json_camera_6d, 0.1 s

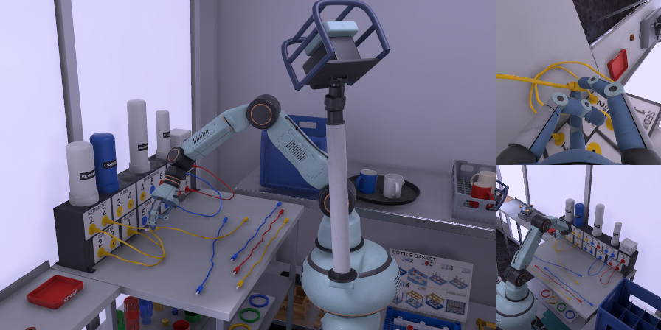R -317 208 1678, -32 91 -26, -90 -38 -22, 19, tips 0 28 101, 12 2 145, -11 1 145. Base. Camera 889, 2 -94 -33
{"arm": {"position": [-0.317, 0.208, 1.678], "rotation": [0.301, -0.163, -0.940, -0.897, -0.384, -0.221], "gripper": 0.019, "thumb": [0.000, 0.028, 0.101], "index": [0.012, 0.002, 0.145], "middle": [-0.011, 0.001, 0.145]}, "base": [0.000, 0.000, 0.000]}

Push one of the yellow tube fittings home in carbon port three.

{"arm": {"position": [-0.351, 0.189, 1.711], "rotation": [0.092, -0.286, -0.954, -0.897, -0.439, 0.045], "gripper": 0.004, "thumb": [0.000, 0.028, 0.102], "index": [-0.007, -0.002, 0.135], "middle": [0.007, -0.001, 0.136]}, "base": [0.000, 0.000, 0.000]}
